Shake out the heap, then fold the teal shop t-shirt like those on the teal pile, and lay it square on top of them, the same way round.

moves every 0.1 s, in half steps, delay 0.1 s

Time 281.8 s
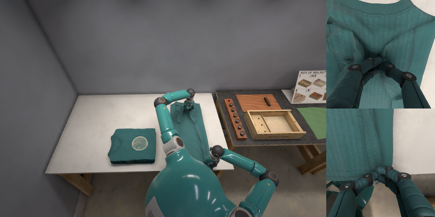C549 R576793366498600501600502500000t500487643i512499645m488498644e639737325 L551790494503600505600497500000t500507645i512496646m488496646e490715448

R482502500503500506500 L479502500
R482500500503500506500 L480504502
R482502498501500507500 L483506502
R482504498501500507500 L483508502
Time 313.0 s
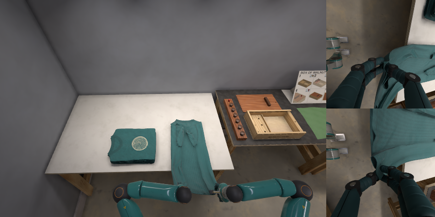C549 R576764316500596526499474596000t500493646i512506647m488504647e650705302 L518764315500597526500474597000t500513645i512500647m488500646e444720305

R500468473492500500500 L500470473492500500500e497452494
R500462467492500500500 L502464469492500500500e499456496
R502462466489500499500 L500462467489500499500
R500462467489500499500 L500460467489500499500
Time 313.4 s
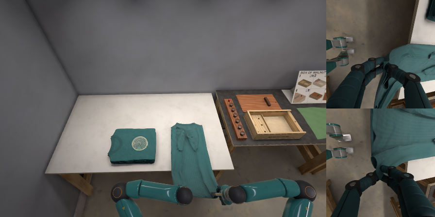C549 R576756309500598520500480598000t500493646i512506647m488504647e650701301 L518757308500598520500480598000t500513645i512500647m488500646e444711304

R500462467490500501500 L500460467490500501500
R500460467492500500500 L500460467490500501500
R502460466492500500500 L500460467492500500500
R500464470492500500500 L499466472492500500500e500466492
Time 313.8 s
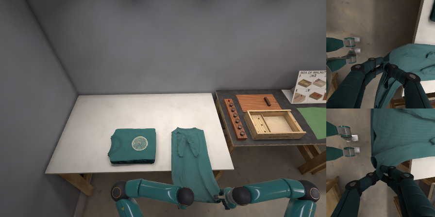C549 R576748302500599514500486599000t500493646i512506647m488504647e650696299 L518748301500599513500487599000t500513645i512500647m488500646e445706304

R500470476492500500500e499480493 L498470477493500501500e496458490
R501478483494500500500e499482493 L501478483494500500500e499470490
R501484489497500500500 L501484489
R499492493497500500500 L500492494497500500500
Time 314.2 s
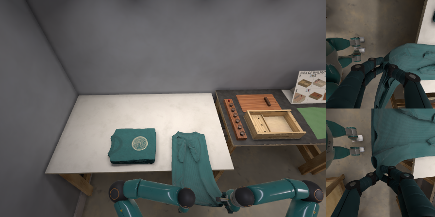C549 R576743298500600510500490600000t500493646i512506647m488504647e650692298 L518743297500600509500491600000t500513644i512500647m488500646e445700302

hold
hold
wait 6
L499498499
R500494494 L500494494
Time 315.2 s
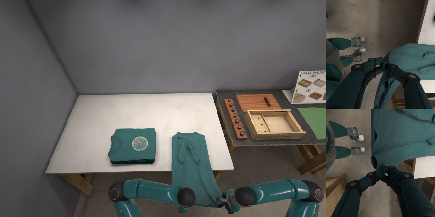C549 R576742298500600509500491600000t500493646i512506647m488504647e649692298 L518742297500600508500492600000t500513644i512500647m488500646e445700302

R501488489497500500500 L499488490
R501486489 L499486487497500500500
R501486489 L501486489
L502492493
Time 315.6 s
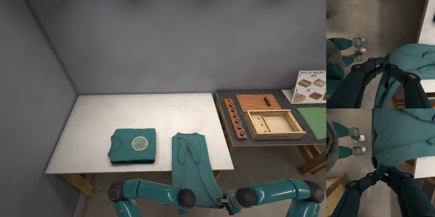C549 R576740296500600508500492600000t500493646i512506647m488504647e649691297 L517740295500600507500493600000t500513644i512500647m488500646e445698302

R500498497 L500498497
hold
hold
hold
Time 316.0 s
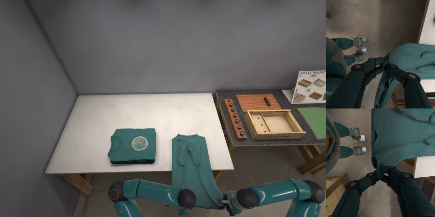C549 R576739295500600508500492600000t500493646i512506647m488504647e649691297 L518739294500600507500493600000t500513644i512500647m488500646e445698302

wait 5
R501492510 L501492510
R500484521 L500484521
R500476535 L500476535e499486493
R498472545 L499472544e495478488
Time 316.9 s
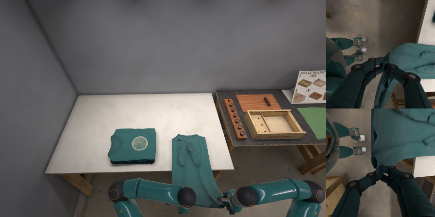C549 R576737298500600507500493600000t500493646i512506647m488504647e649691297 L518737297500600507500493600000t500513644i512500647m488500646e445696301

R499470552 L499470552e498476489
R498468558 L500468557e501472489
R498470561 L500470559e506480495
R500472559e488494505 L501472561e509480498
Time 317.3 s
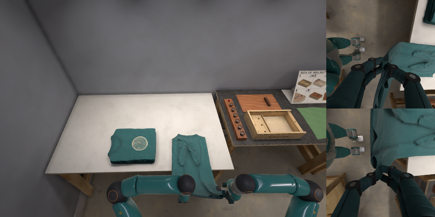C549 R576731310500600507500493600000t500493646i512506647m488504647e647691299 L517731309500600507500493600000t500513644i512500647m488500646e446692299

R498474561e489488502 L501474561e511478498
R500474562e487478498 L500474562e514484501
R500480562e484486501 L500480562e515492508
R499480565e481492509 L501482564e518484502
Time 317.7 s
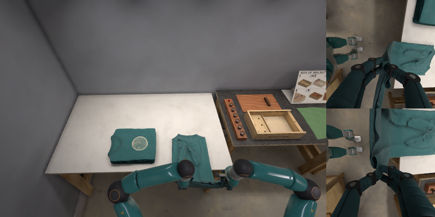C549 R576725323500600507500493600000t500493646i512506647m488504647e643687299 L517725323500600507500493600000t500513644i512500647m488500646e449688300

R498486566503500500500e478500512 L499488565e518486505
R498490566504500502500e480492507 L499490565503500500500e519496509
R498492566e479484503 L499492565504500499500e523502514
R499490565506500500500 L501492567504500499500e522502512
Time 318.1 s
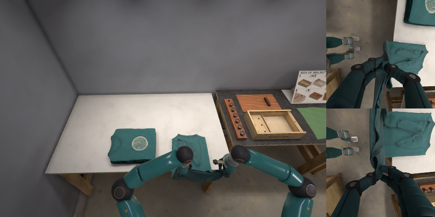C549 R576723337500600507500493600000t500493646i512506647m488504647e638686301 L517723337500600508500492600000t500513644i512500647m488500646e453687302

R499494565 L501496567504500499500
R499496568506500500500 L501496567506500500500
R499502568506500500500 L499500565
R499502565506500500500 L499502565506500500500
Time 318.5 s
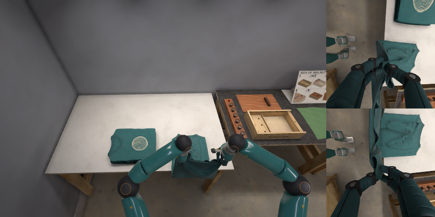C549 R576722352500599510500490599000t500493646i512506647m488504647e632686304 L517722351500599510500490599000t500513644i512500647m488500646e460687305

R500504557506500500500 L498506558506500500500
R500506548 L500508548506500500500
R498506537504500499500 L500506535
R499506525 L500504524
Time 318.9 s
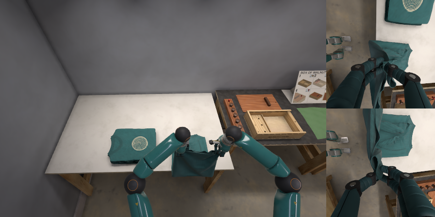C549 R576723363500599513500487599000t500493646i512506647m488504647e626688307 L517723363500599513500487599000t500513644i512500647m488500646e465689308

R499502511 L501502513503500500500
R501500504
hold
hold
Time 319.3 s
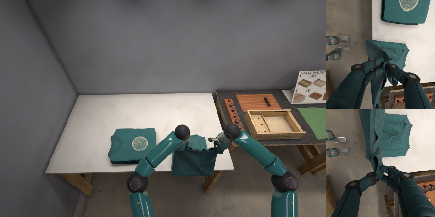C549 R576724366500599514500486599000t500493646i512506647m488504647e625688308 L517724365500599514500486599000t500513644i512500647m488500646e466689308

hold
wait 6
R499504511503500500500 L499502511
R500506524 L499506523503500500500
R501510534506500500500 L500512535506500500500
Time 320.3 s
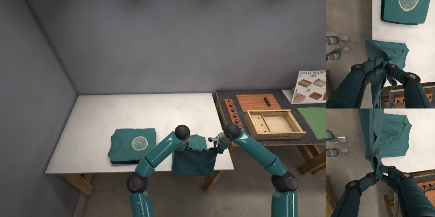C549 R576724367500599515500485599000t500493646i512506647m488504647e624688308 L517724367500599514500486599000t500513644i512500647m488500646e467690309

R502514544508500500500 L498514545507500499500
R500518551508500500500 L497518551508500500500
R500520554508500500500 L497520554510500499500
R500522554510500499500 L499524552510500499500
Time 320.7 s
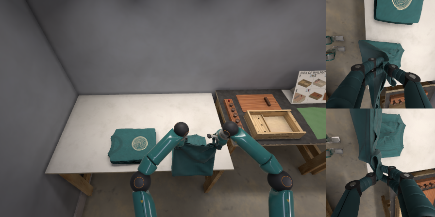C549 R576728377500598520500480598000t500493646i512506647m488504647e620691310 L517728377500598520500480598000t500513645i512500647m488500646e471692311

R500524554511500501500 L500526551511500501500
R500528551511500501500 L500528551511500501500
R502532550511500501500 L500532551511500501500
R499534547511500501500 L500534548511500501500
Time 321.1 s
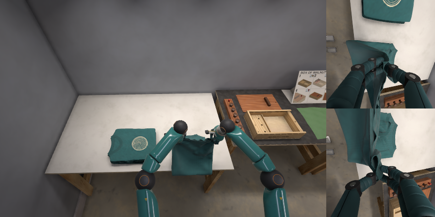C549 R576733388500596527500473596000t500493645i512506647m488504647e615695312 L517733388500596527500473596000t500513645i512500647m488500646e476696313

R499536547511500501500 L501536545511500501500
R499538544511500501500 L499538544510498499500
R499540544513500499500 L501540543511498498500
R498542540510500499500 L501544540511500501500
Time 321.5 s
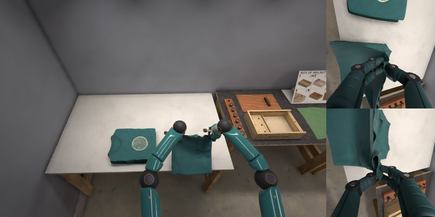C549 R576741398499594534500466594000t500493645i512506647m488504647e611700314 L517741398500594534499466594000t500513645i512500647m488500646e479701315

R499544538510500499500 L501546537511500501500
R500546535510500499500 L500546535510500499500
R501548534508502500500 L498548534510500499500
R498550531508500500500 L500550533508500500500
